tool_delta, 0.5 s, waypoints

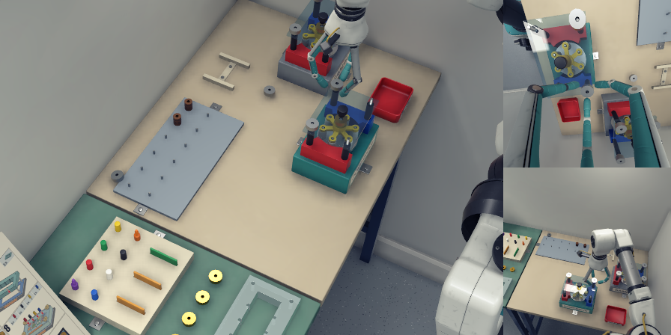R 228 1294 1210, 0 100 0, -43 0 90, 36, tips 0 -25 200, 21 12 200, -21 12 199. Base. Camera 1439, 3 80 60, 100 -4 0

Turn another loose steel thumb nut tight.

R500500500500500552472t500514497i485491496m514492497 B500500500
